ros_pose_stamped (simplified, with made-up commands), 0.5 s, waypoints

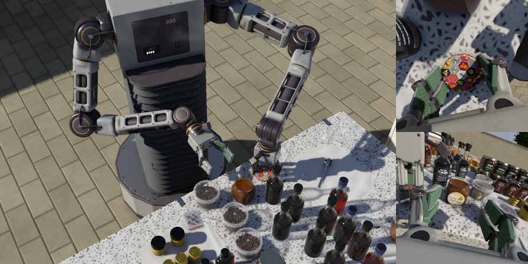R 548 81 77, 93 30 -23, 31 -95 0, 82. L 594 243 16, 0 0 -100, -73 -68 0, 71. Camera 1561 -265 1419, -65 17 -74, 29 95 -4
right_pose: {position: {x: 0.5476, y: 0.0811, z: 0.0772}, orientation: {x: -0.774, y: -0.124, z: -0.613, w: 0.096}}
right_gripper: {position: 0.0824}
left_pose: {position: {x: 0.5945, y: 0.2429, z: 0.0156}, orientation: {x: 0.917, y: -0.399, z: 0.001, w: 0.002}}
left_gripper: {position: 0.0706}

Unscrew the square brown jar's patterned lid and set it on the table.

right_pose: {position: {x: 0.5471, y: 0.0813, z: 0.0767}, orientation: {x: -0.774, y: -0.130, z: -0.613, w: 0.095}}
left_pose: {position: {x: 0.5945, y: 0.2429, z: 0.0136}, orientation: {x: 0.917, y: -0.398, z: 0.002, w: 0.001}}
left_gripper: {position: 0.0826}
